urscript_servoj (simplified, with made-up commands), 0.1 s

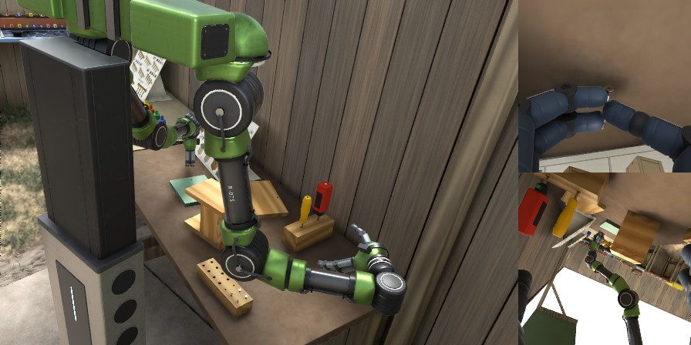R joints 64 4 89 92 -101 144, 395 -400 1060, 31 87 -38, -86 8 -50, 126, tips 0 -75 145, 12 74 147, -12 74 146. L joints 21 29 53 -25 -48 -139, 638 469 879, 0 0 -100, 63 77 0, 0, tips 0 7 129, 12 -7 131, -12 -7 131. Torso joints 759. Base. Camera -516 -739 1781, 71 51 -48, 62 -77 11
right: servoj([1.1097, 0.0775, 1.5471, 1.6136, -1.7673, 2.5179])
right: rq_move(0)
right: set_thumb([0.000, -0.075, 0.145])
right: set_index([0.012, 0.074, 0.147])
right: set_middle([-0.012, 0.074, 0.146])
left: servoj([0.3635, 0.5039, 0.9206, -0.4378, -0.8448, -2.4255])
left: rq_move(255)
left: set_thumb([0.000, 0.007, 0.129])
left: set_index([0.012, -0.007, 0.131])
left: set_middle([-0.012, -0.007, 0.131])
set_torso([0.759])
set_base([0.000, 0.000, 0.0000])

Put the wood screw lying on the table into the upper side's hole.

right: servoj([1.1097, 0.0759, 1.5538, 1.6150, -1.7669, 2.5246])
right: set_middle([-0.012, 0.073, 0.146])
left: servoj([0.3630, 0.5017, 0.9289, -0.4357, -0.8502, -2.4281])
left: set_thumb([0.000, 0.006, 0.128])
left: set_index([0.012, -0.005, 0.129])
left: set_middle([-0.012, -0.005, 0.130])
set_torso([0.761])
set_base([0.000, 0.000, -0.0001])
